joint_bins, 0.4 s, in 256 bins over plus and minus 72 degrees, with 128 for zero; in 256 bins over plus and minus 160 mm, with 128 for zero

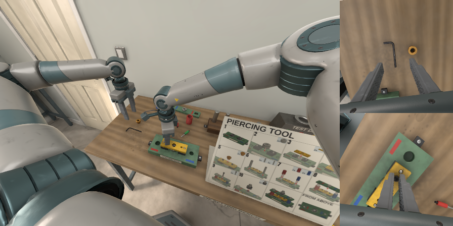R joints 115 -19 -113 95 -65 59 153, 404 228 934, 0 0 -100, 78 63 0, 11. L joints -29 99 32 124 98 -88 -40, 421 481 991, 0 0 -100, 98 21 0, 60. Torso joints 686. Base. Head 31 41. Camera 127 47 1419, 64 38 -66, 51 -86 0

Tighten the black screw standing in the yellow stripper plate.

129 128 127 128 129 127 135 0 128 128 128 128 128 128 128 119 128 128 128 128 128 128
